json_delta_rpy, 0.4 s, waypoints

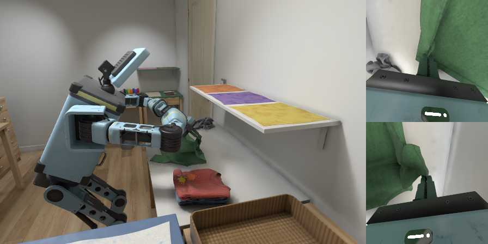R 603 -91 123, 71 -10 -70, 70 17 69, 3. L 586 198 29, 53 0 -85, -85 -1 -53, 3. Base. Camera 238 -1144 598, 24 92 -33, 97 -25 -1

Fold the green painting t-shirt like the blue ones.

{"right": {"position": {"x": 26.2, "y": -1.2, "z": 17.3}, "rotation": {"roll": 0.6, "pitch": -1.8, "yaw": 0.4}}, "left": {"position": {"x": 0.0, "y": 0.2, "z": -0.1}, "grip": 0.04}, "base": {"forward": 0.0, "left": 0.1, "turn_left": 0.0}}
